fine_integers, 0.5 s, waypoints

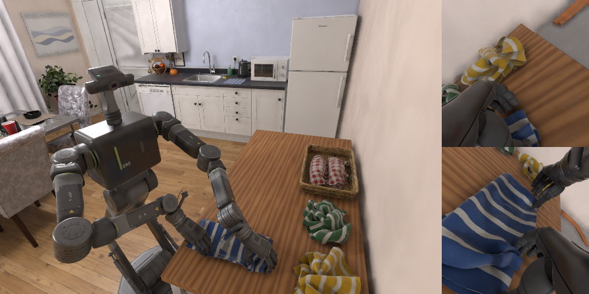R 437 -27 880, -1 0 -100, 97 26 -1, 73, tips 15 3 125, 21 91 125, 4 91 125, -13 92 121, -27 93 108. L 678 33 881, 2 1 -100, -97 -25 -2, 58, tips 15 -10 124, 21 -83 125, 4 -83 126, -12 -84 122, -28 -85 109. Base. Camera 946 -458 1674, -56 68 -48, 79 61 -6
43725,-2715,87974,-19065,-24911,127,7327,1488,259,12454,2058,9086,12546,414,9086,12543,-1288,9156,12118,-2747,9280,10792,67791,3299,88102,-24709,19146,-168,5775,1503,-1026,12439,2123,-8313,12522,367,-8289,12563,-1244,-8366,12172,-2800,-8520,10943,0,0,0

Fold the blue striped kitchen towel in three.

42373,-3077,87986,-19077,-24904,156,7351,1549,240,12419,2158,9017,12545,421,9119,12499,-1283,9162,12113,-2735,9279,10797,68783,3628,88046,-24717,19136,-176,5776,1512,-1045,12442,2118,-8320,12519,392,-8274,12570,-1216,-8386,12163,-2794,-8540,10938,-5,-1,-3
